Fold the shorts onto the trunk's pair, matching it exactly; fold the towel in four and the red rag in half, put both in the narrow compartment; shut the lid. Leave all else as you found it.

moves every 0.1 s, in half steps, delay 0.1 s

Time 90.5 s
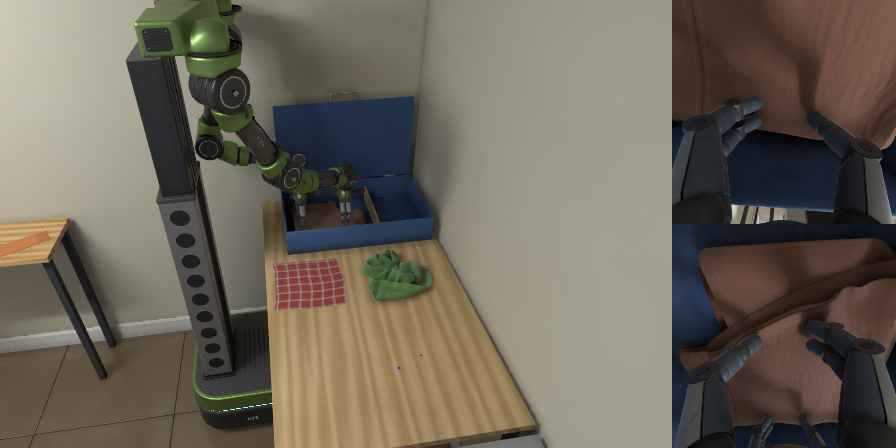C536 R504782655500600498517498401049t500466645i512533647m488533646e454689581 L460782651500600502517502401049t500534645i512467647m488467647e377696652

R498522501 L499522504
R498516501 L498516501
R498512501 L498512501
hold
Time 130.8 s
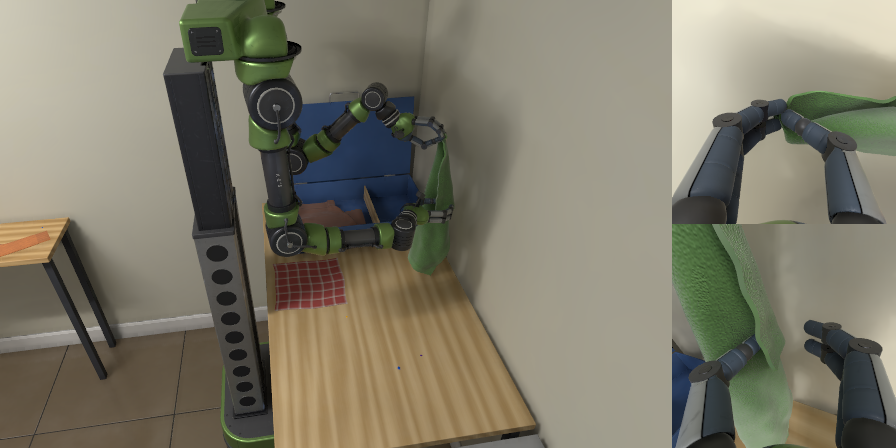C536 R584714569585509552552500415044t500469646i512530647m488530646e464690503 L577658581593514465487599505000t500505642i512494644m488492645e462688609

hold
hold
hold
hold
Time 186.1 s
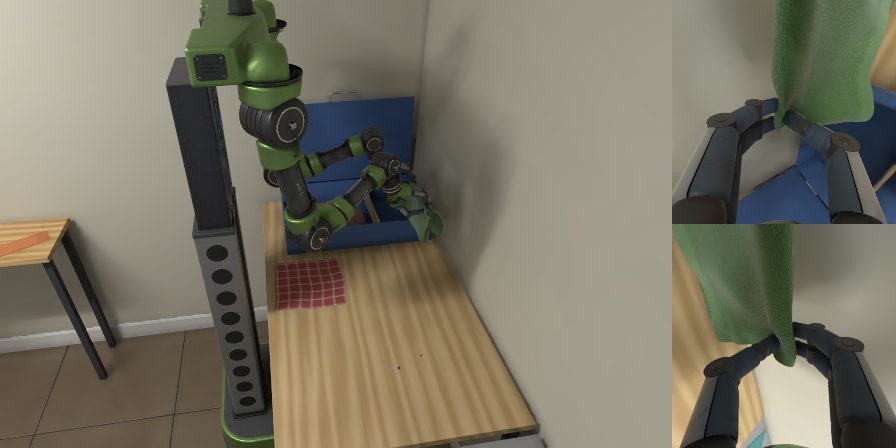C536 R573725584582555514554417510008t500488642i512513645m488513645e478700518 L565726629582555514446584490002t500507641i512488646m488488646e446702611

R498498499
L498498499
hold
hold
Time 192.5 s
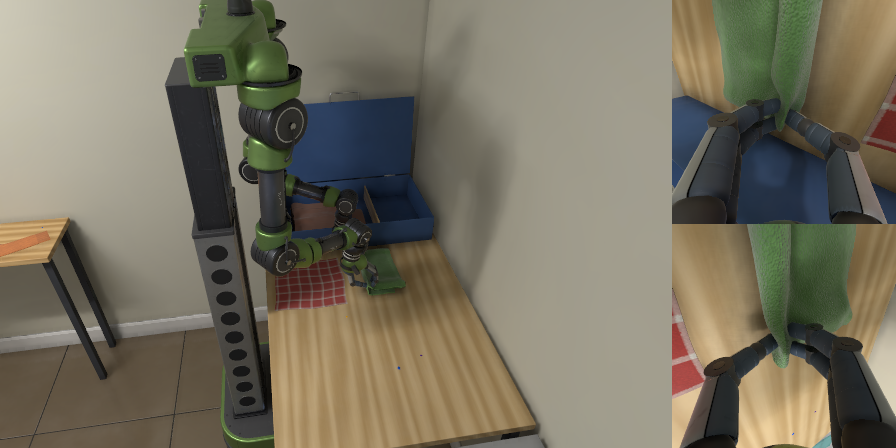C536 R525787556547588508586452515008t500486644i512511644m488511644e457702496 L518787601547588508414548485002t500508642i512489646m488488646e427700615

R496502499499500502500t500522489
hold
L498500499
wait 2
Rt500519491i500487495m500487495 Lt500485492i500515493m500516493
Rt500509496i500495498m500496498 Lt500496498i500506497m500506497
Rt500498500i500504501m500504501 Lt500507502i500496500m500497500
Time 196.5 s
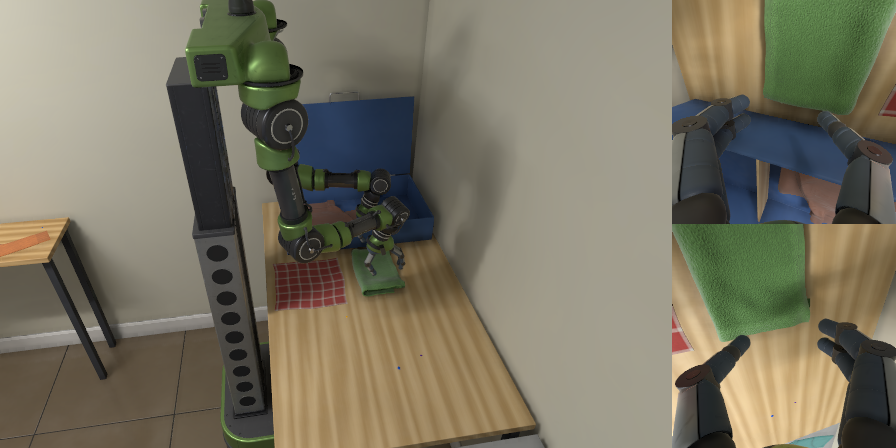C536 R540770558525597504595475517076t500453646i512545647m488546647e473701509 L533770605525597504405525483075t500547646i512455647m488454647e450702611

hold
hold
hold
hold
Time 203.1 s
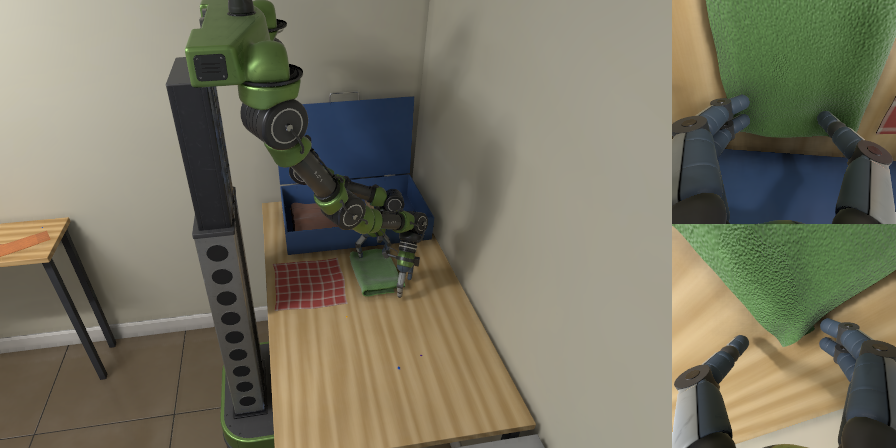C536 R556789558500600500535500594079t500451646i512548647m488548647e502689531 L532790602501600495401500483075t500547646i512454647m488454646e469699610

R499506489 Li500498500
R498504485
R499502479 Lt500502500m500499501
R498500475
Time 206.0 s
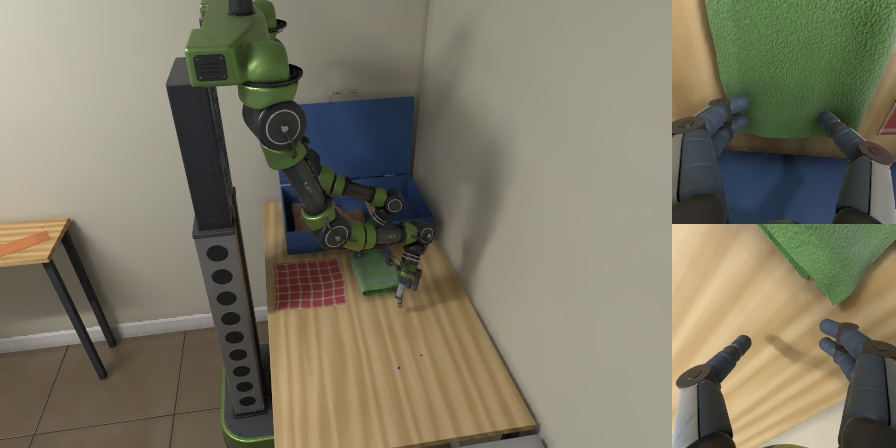C536 R556785541503600504555495584075t500455646i512546646m488547647e492696517 L532790602501600495401500483077t500547645i512454646m488452646e470699610

R464490528507544498500t500499500 Li500499501
R460490535507548498500 Lm500501501
R457492538507550498500m500501499
R452492539506552500500t500504500i500497500m500498500 Lm500501500
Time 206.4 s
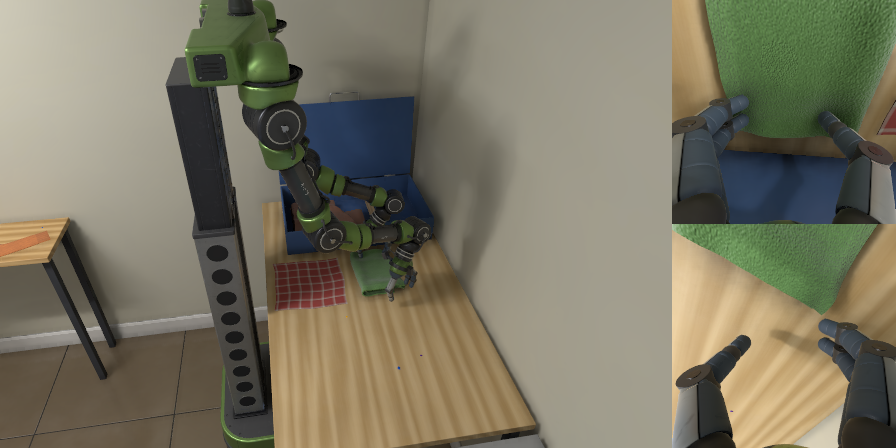C536 R550783546506600506576491565075t500454646i512545647m488546647e487698516 L532790602501600495401500483077t500547645i512454647m488453647e470699610

R452494539506550500500t500501500i500499500m500498500 Lm500501500
R455496538504546499500t500503500i500497500
R458498534504542501500t500499500i500500501 Lm500501500
R461502531501538502500i500501500 Lt500501501
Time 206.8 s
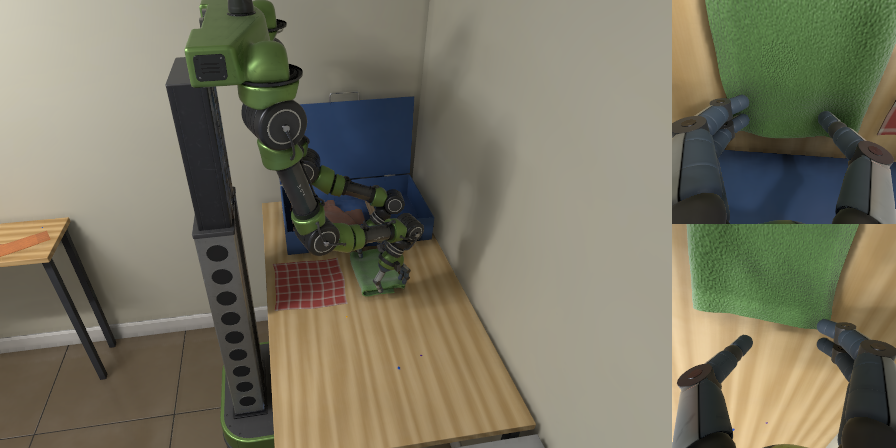C536 R544782552508599507588489545071t500456646i512543647m488545647e484699515 L532790602501600495401500483076t500547645i512454647m488453647e470699610

R464506528502536507500t500499500i500501500 Lm500502500
R466512526501534511500
R469520523501530513500
R476522519501524513500
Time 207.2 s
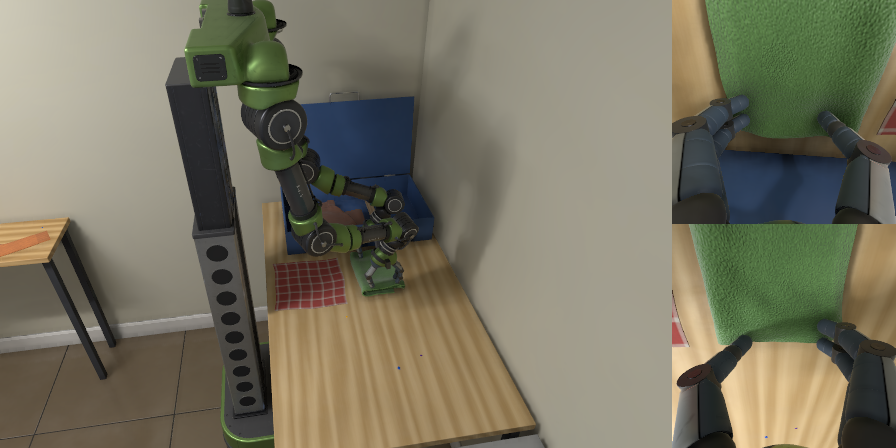C536 R538784556506600506596492527072t500455646i512544647m488545647e482700514 L532790602501600495401500483076t500547646i512454647m488454647e470699610

R482522514499518512500 Lt500502500
R488520507
R493520504500506506500
R496520501501502504500 L496506499
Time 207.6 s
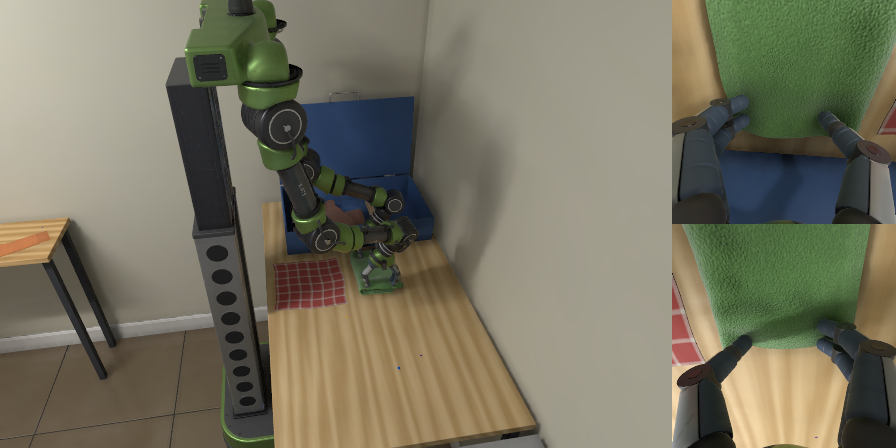C536 R535787558501600505598498517072t500455646i512544647m488544647e484699516 L532790602501600495401500483076t500547646i512454647m488454647e470699610

R498518499t500499500 Lt500501499
R498516499499500502500
R498514499 L498506499
Rt500498500
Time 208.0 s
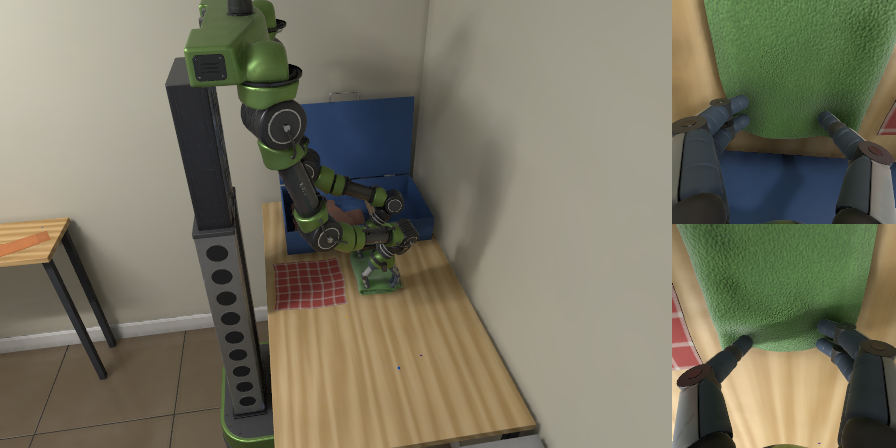C536 R535789559499600505599500517071t500456645i512544646m488544647e486698517 L532790602501600495401500483076t500547645i512454647m488454647e470699610

R496512499 Lm500502499
hold
Lt500502501
Lm500501500
Rm500500499
R496508499t500499501i500499501m500499500 Lt500500501i500499500m500502501
R496506499 Li500499500
R496504499t500503500i500498500m500497500 Lt500497500i500502500m500504501
Rt500509499i500493500m500493500 Lt500489499i500508500m500509500
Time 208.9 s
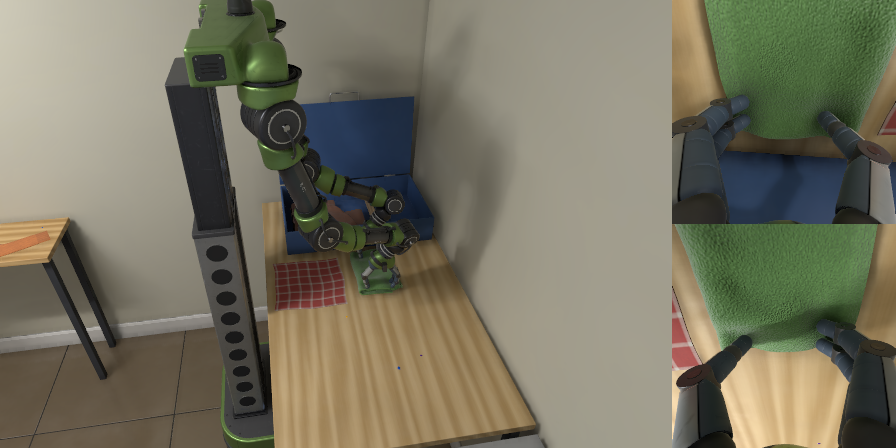C536 R536789559499600505599500517071t500455645i512543647m488543646e487698517 L532790602501600495401500483075t500547646i512454647m488455646e470699610

Rt500515498i500489499m500489499 Lt500481498i500514499m500515499
Rt500515498i500488499m500488499 Lt500478497i500516499m500517498
Rt500513498i500489499m500490499 Lt500483497i500514498m500515498
Rt500507500m500493500 Lt500490499i500510499m500510499
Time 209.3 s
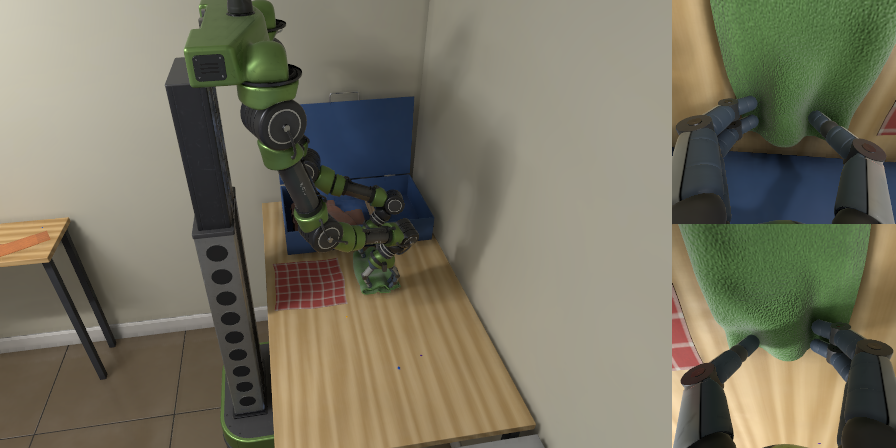C536 R535789559499600505599500517053t500466644i512537646m488535646e486698517 L531790602501600495401500483050t500533644i512465646m488466646e470699610

Lt500496500i500505500m500505500
Rt500498502i500499501m500500501 Lt500504502i500498501m500498501
R497506497t500494501i500503501m500504501 Lt500511502i500491501m500491501
Rt500492501i500504501m500505501 Lt500513502i500490501m500489501
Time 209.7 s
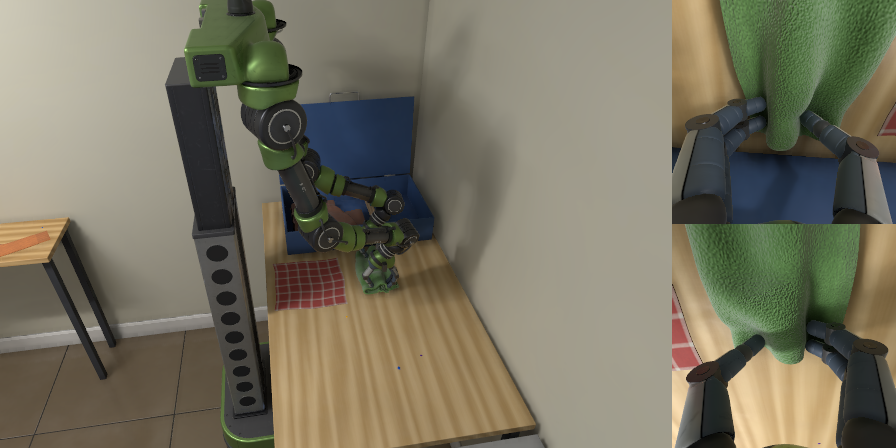C536 R535789559499600505599500517045t500470644i512533646m488531646e486698517 L532790602501600495401500483037t500527644i512472645m488473646e470699610

Rt500492501i500504501m500506501 Lt500513501i500490501m500490500
Rt500493501i500504501 Lt500511501i500492501m500492500
Rt500494501i500504501m500505501 Lt500509501i500494501
Ri500504501m500505500 Li500495501
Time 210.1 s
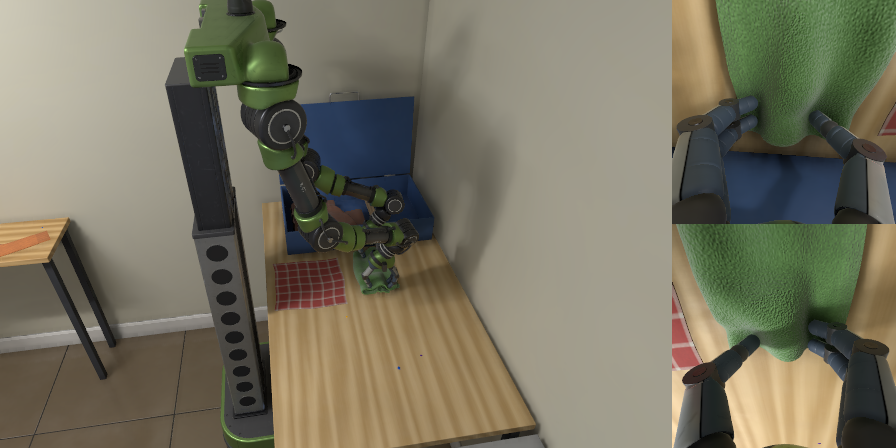C536 R535789559499600505599500517054t500464645i512535646m488535646e486698517 L532790602501600495401500483058t500538645i512463646m488462646e470699610

Rt500502500i500499500m500499500 Lt500498500i500501500m500501500
Rt500507499i500495499m500494499 Lt500489499i500508499m500508500
Rt500512498i500491499m500491499 Lt500480497i500515498m500515499
Rt500514498i500489499m500489499 Lt500476495i500518497m500518498
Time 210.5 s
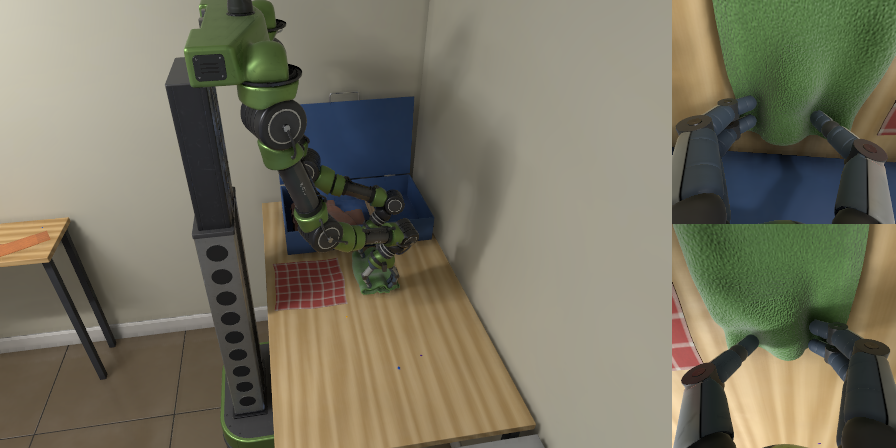C536 R535789559499600505599500517053t500464645i512535646m488534646e486698517 L531790602501600495401500483055t500536645i512464646m488463646e470699610

Rt500517497i500486498m500487498 Lt500480495i500516497m500516497
Rt500511499i500490499m500490499 Lt500490498i500511499m500510498
Rt500507499m500494499 Lt500496500i500506500m500506499
Rt500502500i500496500m500498500 Lt500501501i500502500m500502500
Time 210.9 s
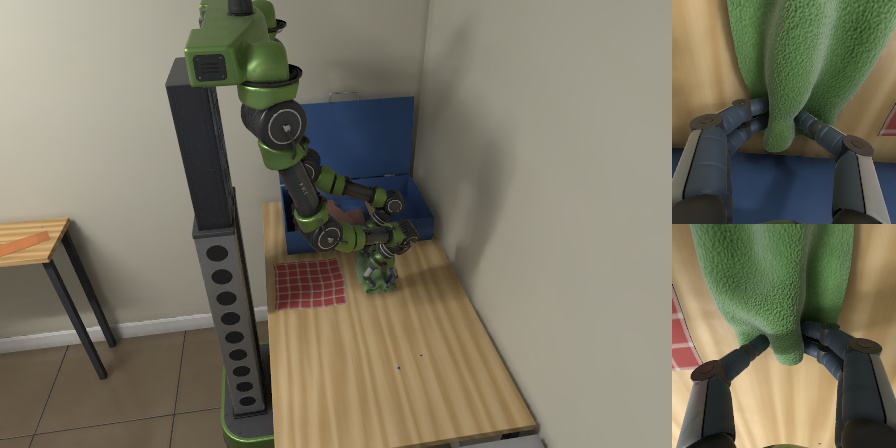C536 R535789559499600505599500517033t500475644i512527645m488525645e486698517 L532791602501600495401500483026t500520642i512478645m488476645e470699610

Rt500497501i500500501m500502501 Lt500507502i500496501m500497501
Rt500494502i500503501m500505501 Lt500512503i500492502m500494502
Rt500494502i500503501m500505501 Lt500512503i500491502m500494502
Rt500494502i500503501m500505501 Lt500510502i500492501m500495501
Ri500503501m500505501 Lt500509502i500494501m500496500
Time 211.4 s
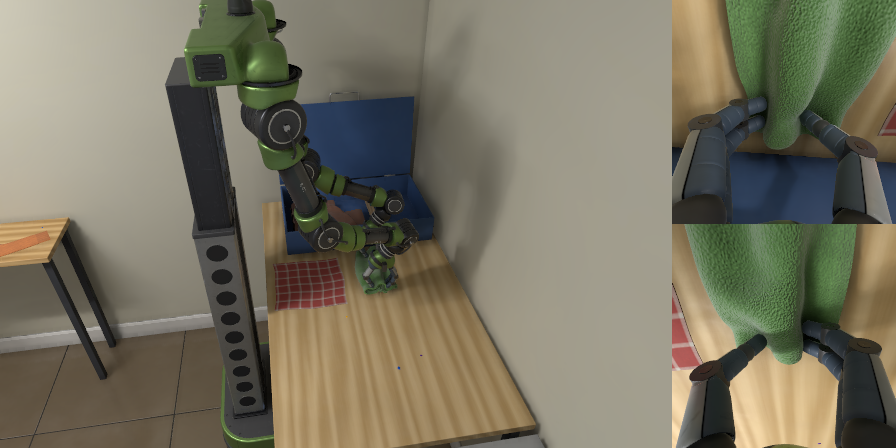C536 R535789559499600505599500517039t500472645i512528646m488527646e486698517 L532790602501600495401500483039t500527644i512472646m488471647e470699610

Rt500495501i500503501 Li500495501m500497500
Rt500499501i500501501m500502501 Lt500503501i500498501m500499500
Rt500504499i500498500m500498500 Lt500496499i500503499m500505499
Rt500508498i500494499m500494499 Lt500490498i500508499m500509499
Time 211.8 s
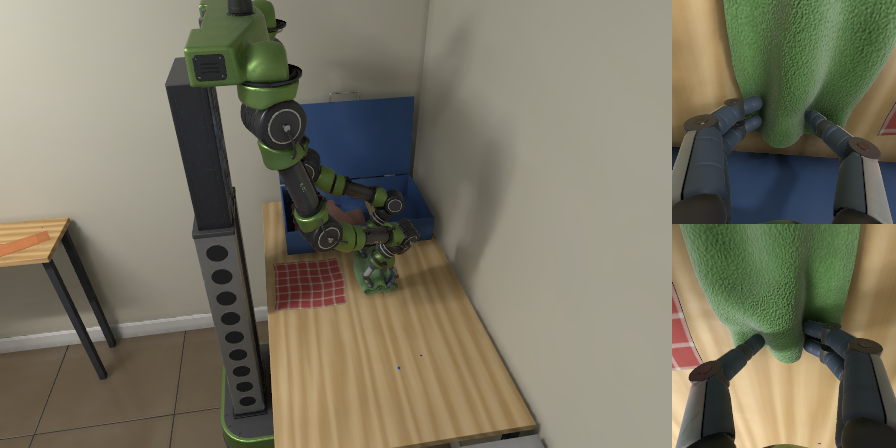C536 R535789559499600505599500517042t500470645i512529646m488529646e486698517 L532790602501600495401500483045t500531645i512468647m488468647e470699610

Rt500510498i500492499m500493499 Lt500485496i500512497m500512497
Rt500511497i500491498m500492498 Lt500484496i500512497m500512497
Rt500515496i500488498m500489498 Lt500486496i500511497m500512497
Rt500513497 Lt500493499i500506500m500508499
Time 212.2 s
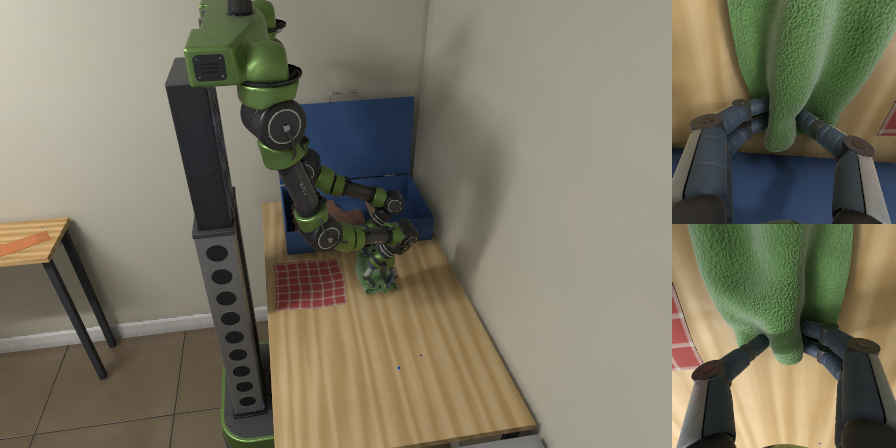C536 R535789559499600505599500517032t500476644i512526646m488525645e486698517 L531791602501600495401500483026t500520643i512478644m488477645e470699610

Rt500514496i500487497m500488497 Li500505500
Lt500496500i500504500m500505500
Rt500514496i500486497m500488497 Lt500491498i500508499m500509498
hold
Rt500519493i500482495m500484495 Lt500484494i500513496m500514495
Rt500520492i500482494m500483495 Lt500483493i500514495m500515495
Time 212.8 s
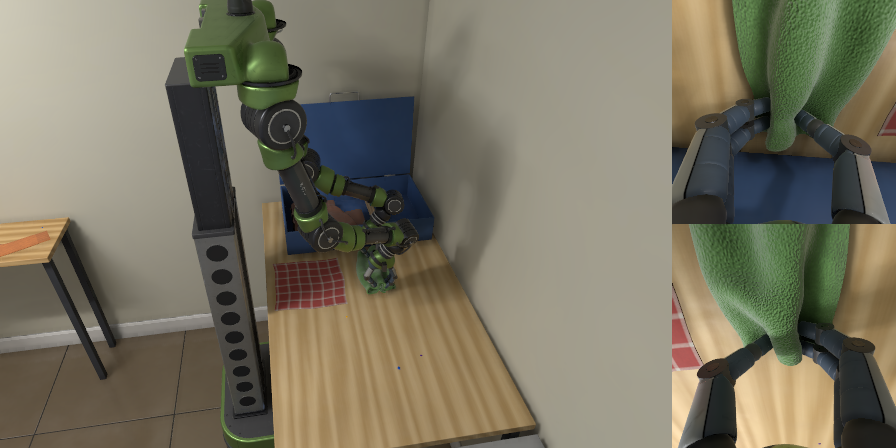C536 R535789559499600506599500517021t500482643i512522646m488520645e486698517 L532790602501600495401500483021t500518643i512480645m488480645e470699610

Rt500520491i500481494m500483494 Lt500480491i500516494m500518494
Rt500520491i500481494m500483494 Lt500480491i500516494m500518494
Li500516495
Rt500520491m500483494
Lm500517494
Lt500480492
hold
Li500516494
Lt500480491m500518493
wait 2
R497502497 L498498499501500498500
R497496497499500498500 L498492499501500496500
R497486497500500494500 L498484499502500492500
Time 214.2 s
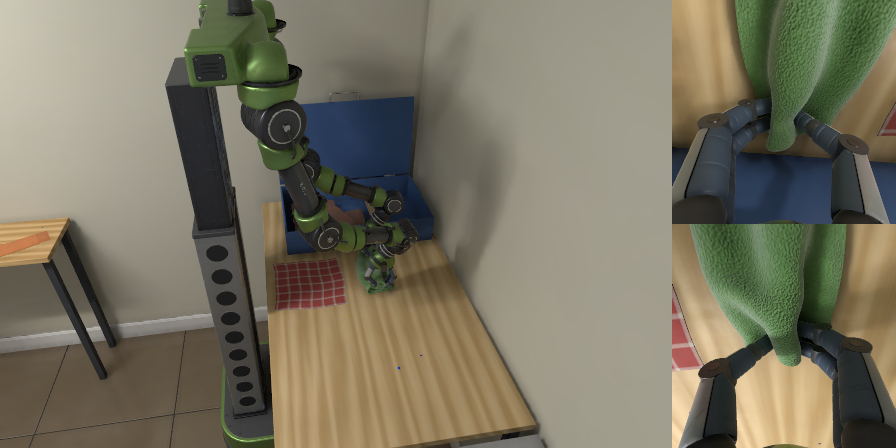C536 R535789559499600506599500517019t500483643i512520645m488518645e486698517 L532790602501600495401500483017t500516643i512482645m488481645e470699610

R497476497501498488500t500521491 L498474499503500490500
R497468497502498486500i500482494 L498466499504500486500t500480491
R499462498503498482500i500482493m500483494 L500460500502500484500i500517494
R501458498503500480500i500481493 L500456500503500480500
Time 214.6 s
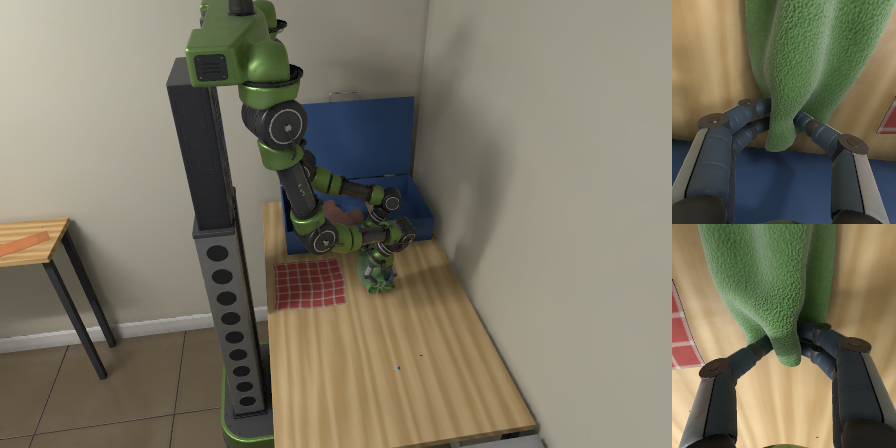C536 R535786559504600506598495517018t500484643i512520646m488518645e482700515 L532787602506600496402505483017t500516643i512482645m488481645e465700610

R504454499504500478500 L504452501504500476500
R510448501505500474500 L510448501505500472500m500519493
R516444502506500470500t500520491m500482493 L516444502506500469500
R520440503507500467500 L520440503505500466500i500518493
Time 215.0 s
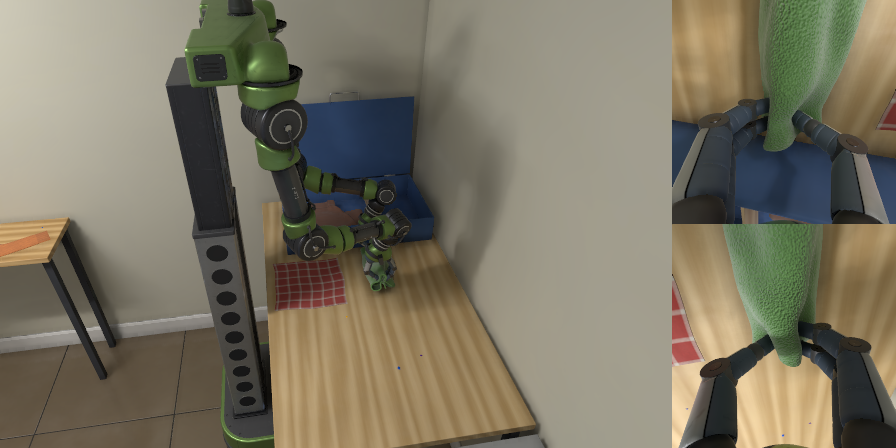C536 R536779559515599508597484517017t500485643i512520646m488518646e475701511 L533780602517599498403516483016t500515642i512482646m488481646e456701611

R524438504507500465500 L524438504505500464500t500481492
R526440505505500464500i500480492 L526440505505500466500
R528442505505500466500 L528442505507500467500i500519492
R531444506504500470500 L531446506506500470500m500521492
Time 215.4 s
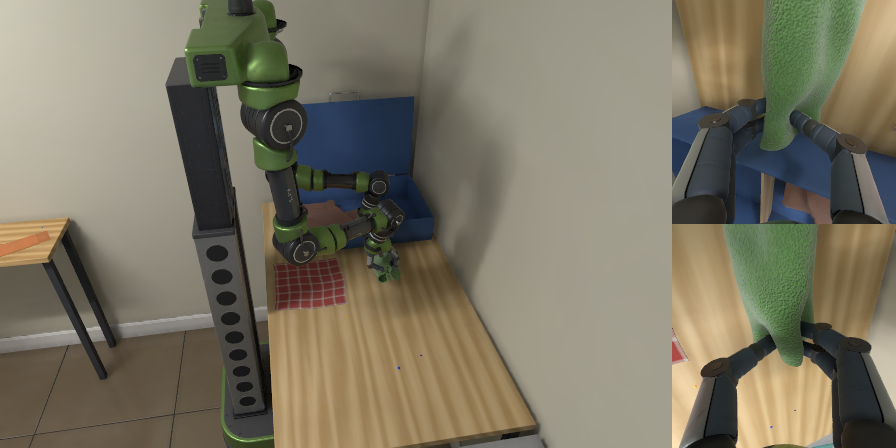C536 R540770560533594511593466516017t500486642i512520646m488518646e469702506 L537771603535594500407534484016t500513642i512481646m488480647e448702611

R533446509505500472500 L533446509506500470500i500520492
R536446514505500474500i500479492 L538448514505500472500
R539448517505500474500 L539448517505500474500m500522491
R542450521505500474500 L542450521504500476500t500483492
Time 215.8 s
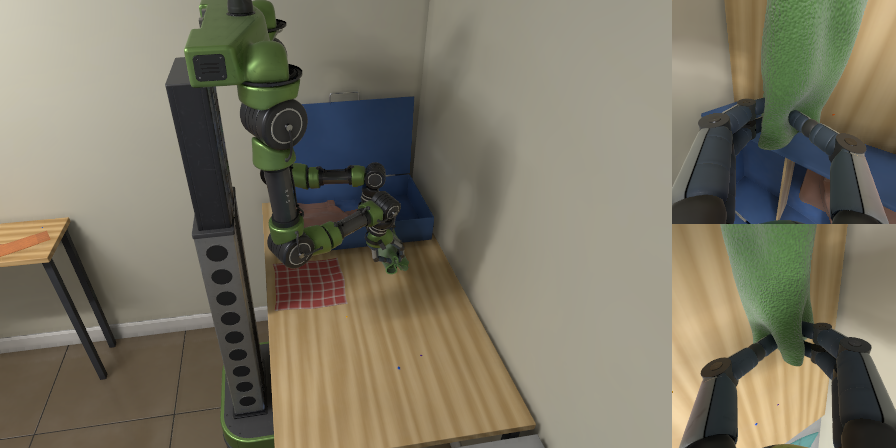C536 R546761561547588513586452515016t500486642i512521647m488519646e466702505 L542762604549587503414549485015t500512641i512480647m488479647e444702611

R543454524504500476500 L543452526504500478500
R542458528503500480500 L542458528503500480500
R544464530503500482500 L543464532503500482500i500521491
R544470538502498484500 L544472538502500484500
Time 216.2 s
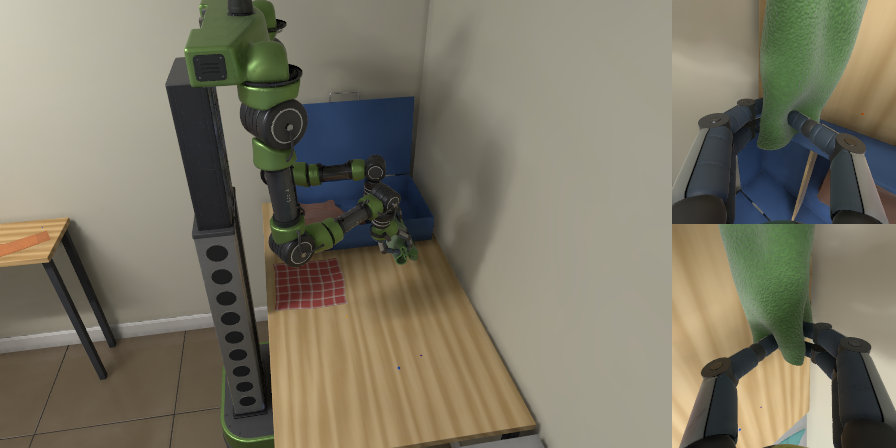C536 R553753565557581515580441513016t500487642i512521647m488519646e467702506 L550754608559581505420559486015t500512641i512480647m488479647e445702611

R544476547504498486500 L544476547504500486500
R544480559503500488500 L545480557503500488500t500484493
R544482568503500490500 L546482568503500488500
R543484573m500480492 L543486573503500490500
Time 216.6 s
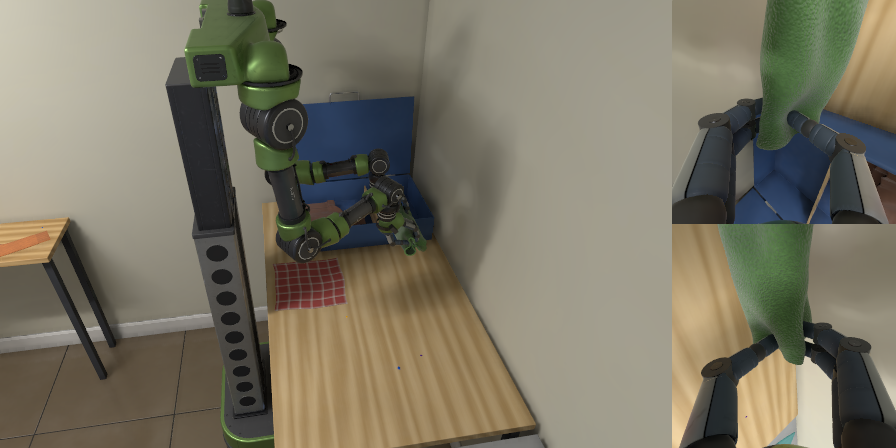C536 R561749571563576516575435513016t500487641i512521647m488519646e472701510 L557750615564576505425564487015t500511641i512480647m488479647e448702611

R539486572502500492500 L539486572
R532488560 L530488560502500494500
R521490545 L521490545502500494500
R512494526 L512494526
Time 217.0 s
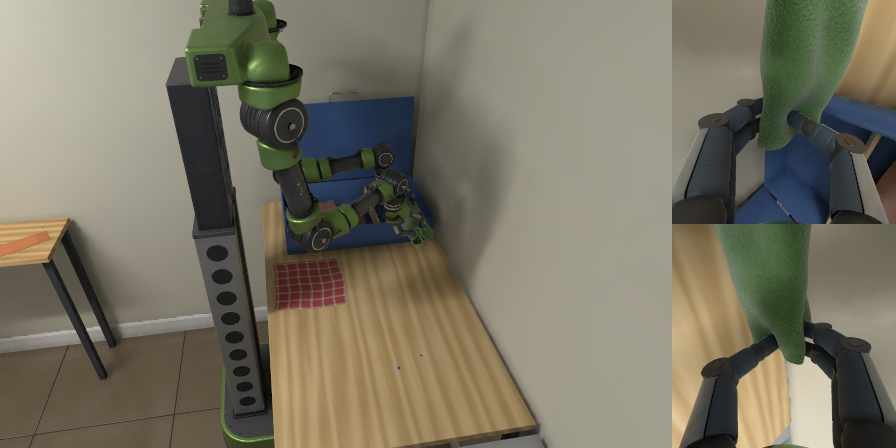C536 R568747583565574516573433512016t500487641i512521647m488519647e480699518 L564748626567574506427567487015t500511641i512480647m488479647e454702613

hold
R499496502501498498500
R499498498
hold
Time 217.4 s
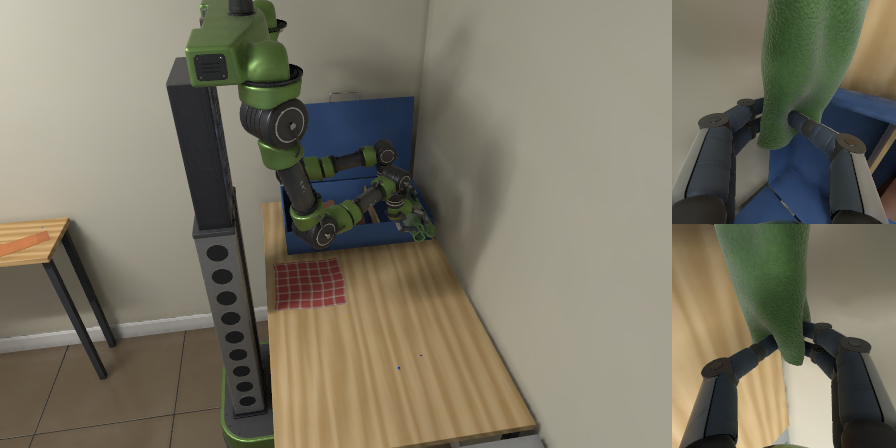C536 R569747586566573516573432512016t500487641i512521647m488519647e482698520 L566748629568573506428568488015t500511641i512480647m488479647e455702613

hold
hold
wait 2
B500504500
B501514500
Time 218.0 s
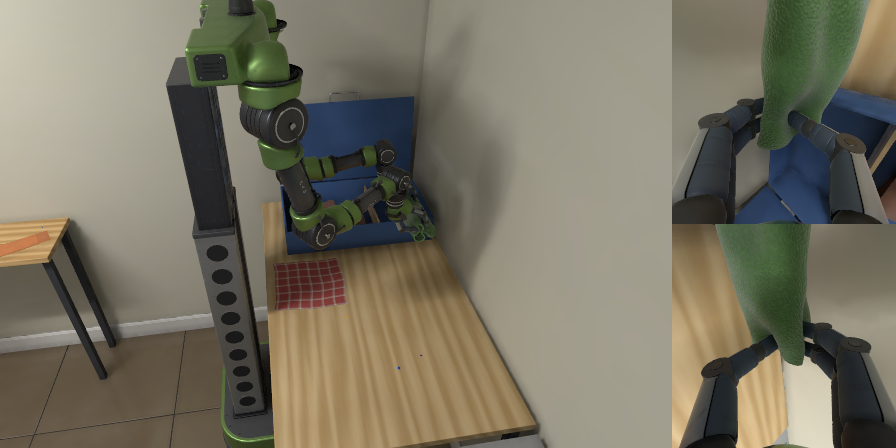C536 R569747586566573517572432513016t500487641i512521647m488519647e482699520 L566748629568573506428568488015t500511641i512480647m488479647e455702613

B502527499
B504538499
B504548499
B505555500
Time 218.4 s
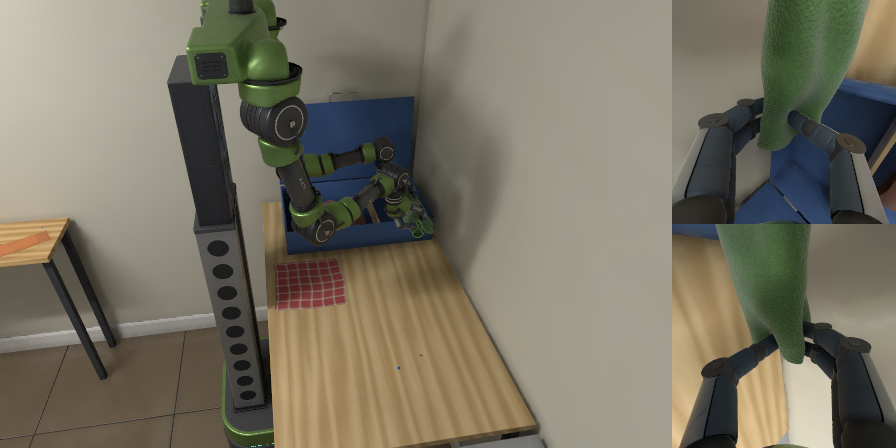C536 R569747594566573517572432512016t500487641i512521647m488519647e481699529 L565747637568573507428568488015t500511641i512480647m488479647e455702622

B505561499
B506562499
B505562499
B505559499
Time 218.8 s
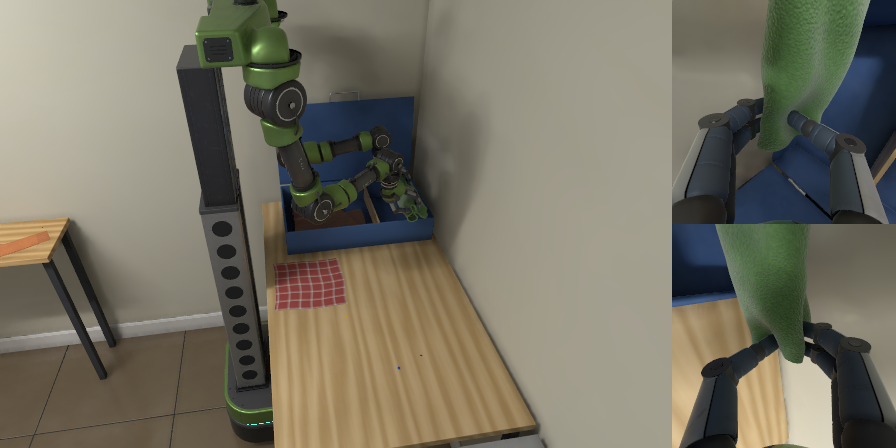C536 R567747619566573517572432512016t500487641i512521647m488519647e479699553 L563748662568573506428568488015t500511641i512480647m488479647e453702646

B504554499
B504546499
B503537500
B502526500
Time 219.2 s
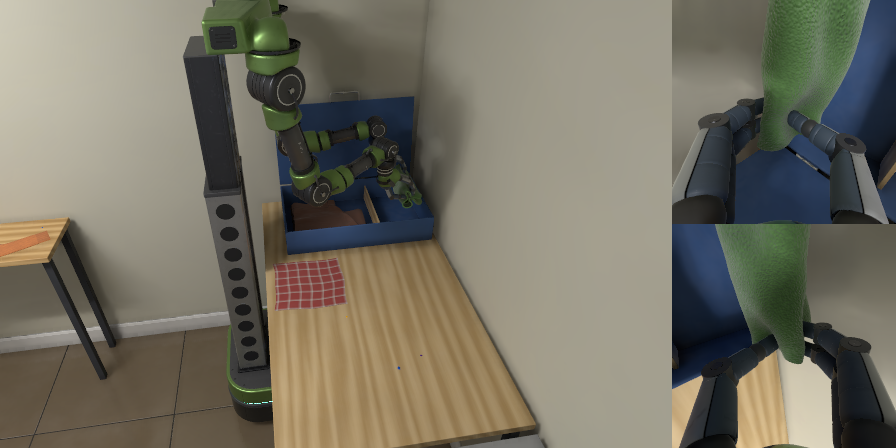C536 R565747644566573516572432512016t500487641i512521647m488519647e477699579 L561748687568573505428568488015t500511641i512480647m488479647e451702672

B501514500
L498496493
hold
hold
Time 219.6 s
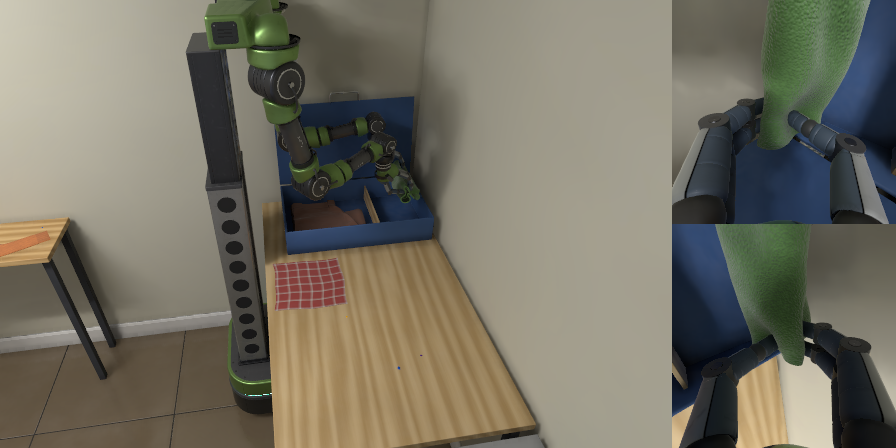C536 R564747649566573516572432512016t500487641i512521647m488519647e476699583 L561748692568573506428568488015t500511641i512480647m488479647e450702676

hold
hold
hold
hold
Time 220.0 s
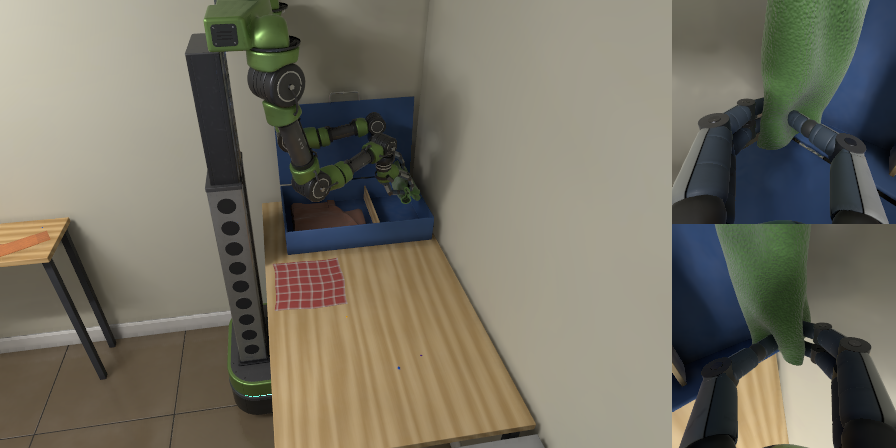C536 R564747648566573516572432512016t500487641i512521647m488519647e477699582 L561748691568573506428568488015t500511641i512480647m488479647e450702676

hold
hold
hold
R499504498 L499504498
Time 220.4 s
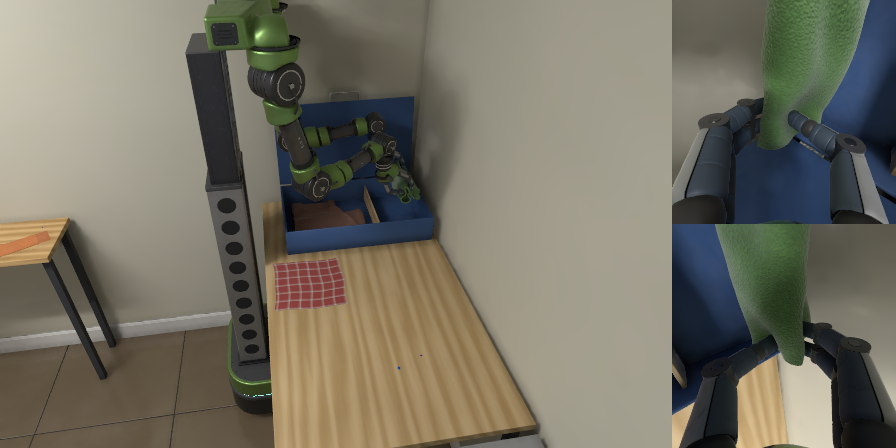C536 R564747648566573516572432512016t500487641i512521647m488519647e477699583 L561748691568573506428568488015t500511641i512480647m488479647e450702676

R498518499e502518501 L498518499e502518501
R498536499e502536501 L498536499e502536501
R498552499e502552501 L498550499e502552501
R498554499e502556501 L498554499e502558501
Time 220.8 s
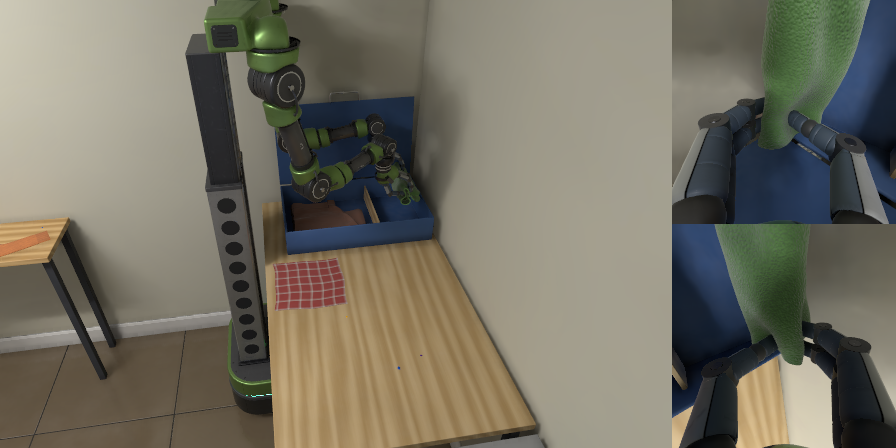C536 R564750648566573516572432512016t500487641i512521647m488519647e477703583 L561751691568573506428568488015t500511641i512480647m488479647e450706676

R499548498e502554501 L499548498e502554501
R499530498e502538501 L498532499e502538501
hold
hold
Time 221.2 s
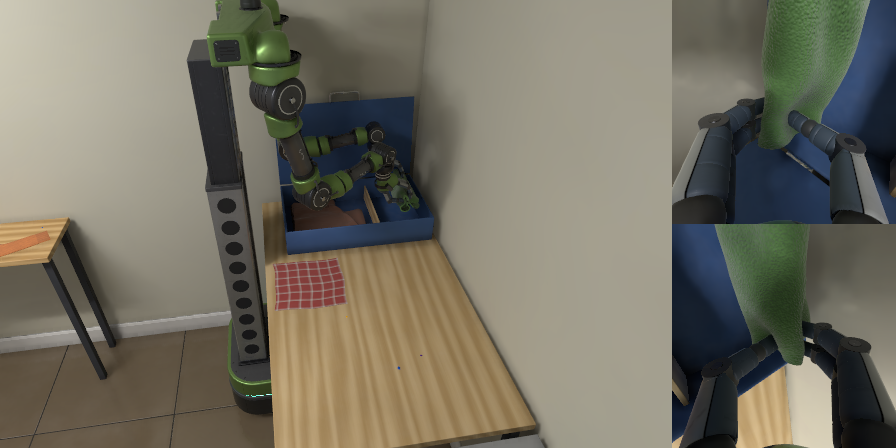C536 R564757648566573516572432512016t500487641i512521647m488519647e477709583 L561758691568573506428568488015t500511641i512480647m488479647e450712676

hold
hold
R500508500500500500500 L501506498
R504516501 L502514499500500500500
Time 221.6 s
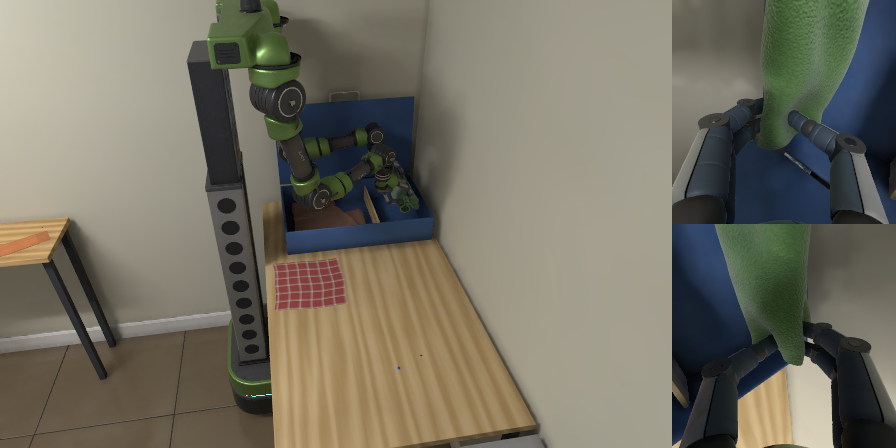C536 R564758648566573516572432512016t500487641i512521647m488519647e477710583 L561759691568573506428568488015t500511641i512480647m488479647e450713676

R508530502499500502500 L506528502499500502500
R511540505499500504500 L509540504499500504500
R513552506498500506500 L511550505500500508500
R515558506500500508500 L513556506500500508500
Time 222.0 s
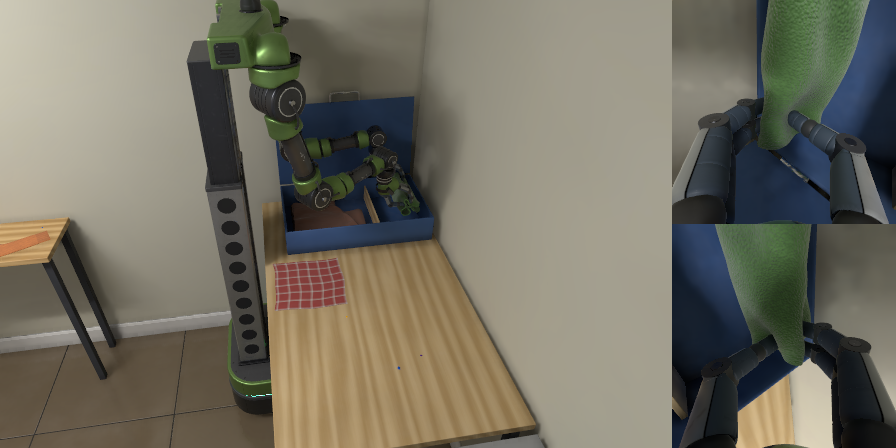C536 R566763649565575516574434513016t500487641i512521647m488519647e478709584 L562764692567574505427567488015t500511641i512480647m488479647e452712676

R511558505499500510500 L511556505500500508500
R508554502499500510500 L508554502500500508500
R504546501499500510500 L504546501499500510500
R500542500497500510500 L500540500497500510500
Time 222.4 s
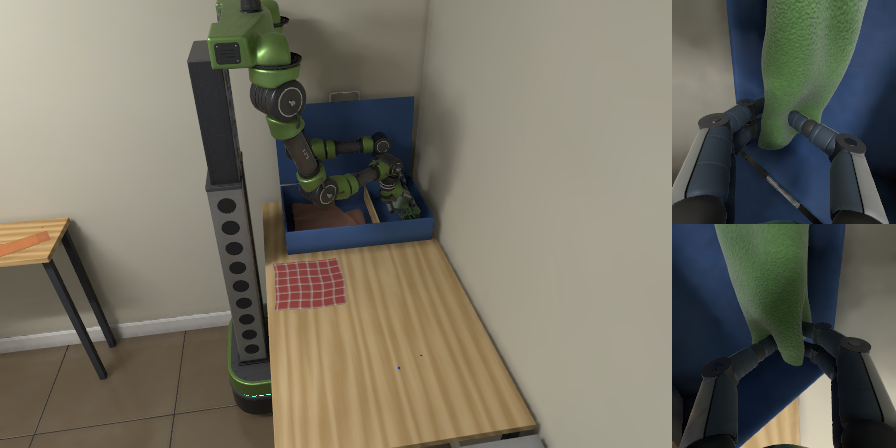C536 R568772650561578515577438513016t500487642i512521647m488519646e482707587 L564773693563578505423563487015t500512641i512480647m488479647e457712677

R500536500497500510500t500518492 L498536499497500510500
R498534499499500510500 L498534499497500512500
R499530498499500512500 L498530499499500512500
R499528498498498514500 L499528498498500514500
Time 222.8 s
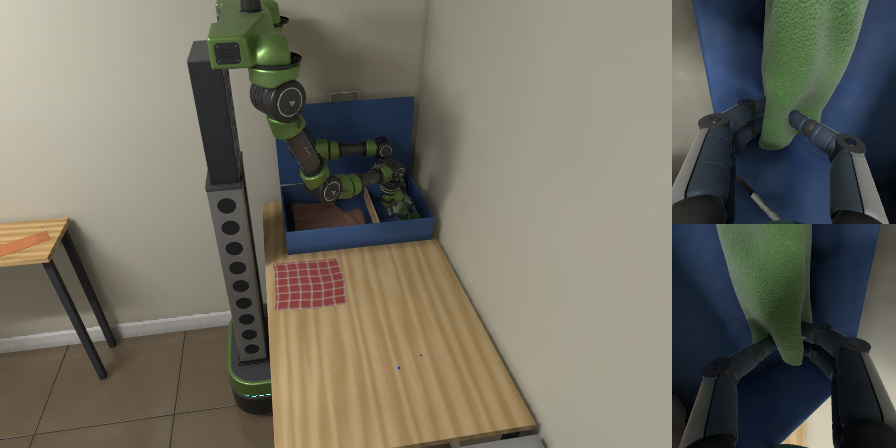C536 R568779650555582514581443513016t500486642i512520647m488518646e486705590 L564780693557582504419557486015t500512641i512480647m488480647e462710678

R499524498497498518500 L499524498498500516500
R496522499497500520500 L497522497497500520500
R494518498496500522500 L494518498496500524500
R492516498495500526500i500479492 L492516498495500526500t500482492
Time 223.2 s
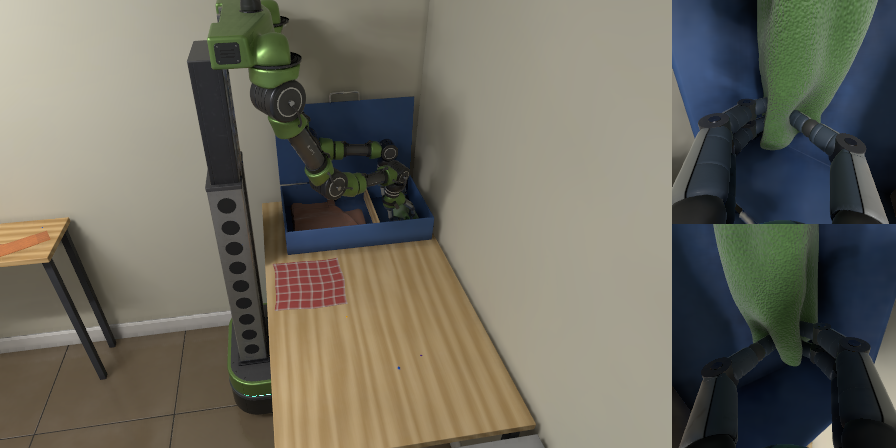C536 R568783650548587513585450514016t500486643i512520647m488518646e490703592 L564783693550586503415550486015t500513642i512481646m488480647e466709679

R493514496495500528500t500520491 L492514498495500526500
R493512496495500528500 L492514498495500526500
R493512496495500528500 L492512498497500528500t500481491
R492512498495500528500 L494512498497500528500
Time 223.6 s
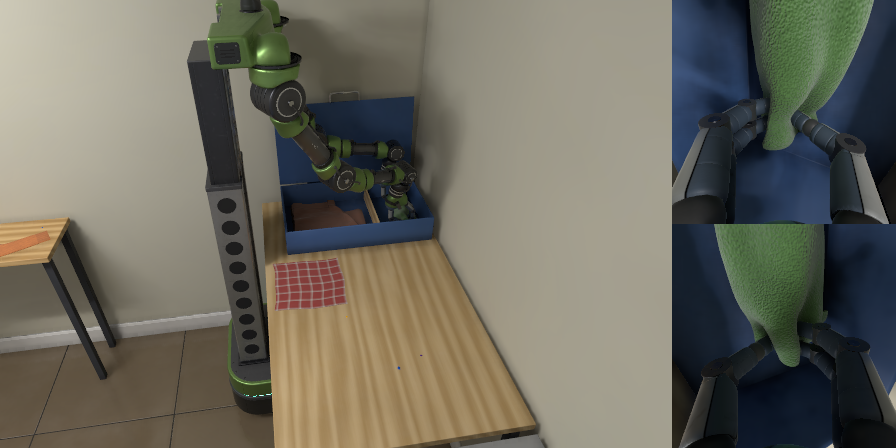C536 R567785650534593511592464516016t500485643i512519646m488517646e499697597 L563786693536593501408536485015t500514643i512482646m488481646e476706680

R493514496495500526500t500521490 L494512498495500526500
R493512496496500522500 L494512498496500522500i500519493
R493512496498500516500
R491510496
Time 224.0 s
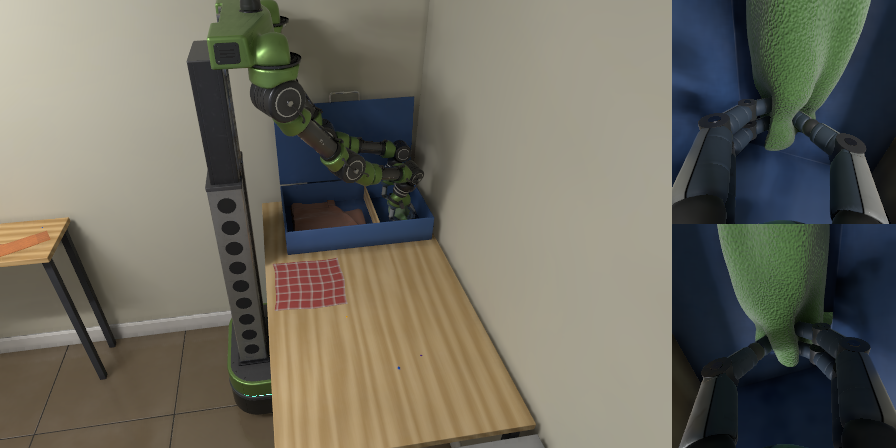C536 R567786650525596510595474516016t500484644i512518645m488516645e505692600 L562787693526597499405525484015t500514643i512482645m488481646e483702682

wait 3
R491508496
Rt500515493i500486496m500489496 L494506498t500487494i500513496m500514495
R491506496t500501499i500497500m500499500 Lt500501500i500502500m500503499
Rt500493501i500504501m500506501 L492504498t500509502i500495501m500496500
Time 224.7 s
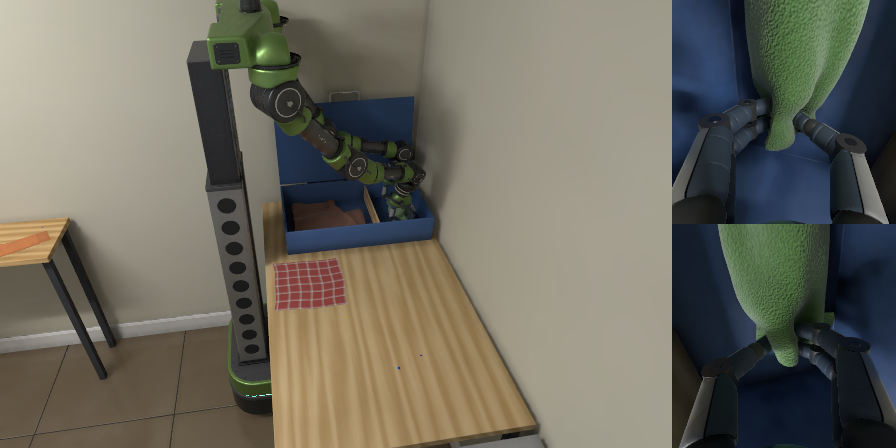C536 R566786650523597510596476516017t500484644i512519645m488516645e507690601 L562787693524597499404524484016t500514643i512482645m488481646e485701682

R489506495t500489501i500508501m500510501 L490504497t500513502i500491501m500492500
R491504496t500492501i500506501m500509502 L490504497499500502500t500511502m500495500
R491502496t500491500i500509501m500511501 L488502497t500513501i500491500m500493500
R491500496t500492500i500508501m500510501 L488502497499500502500t500513501i500492500m500494500
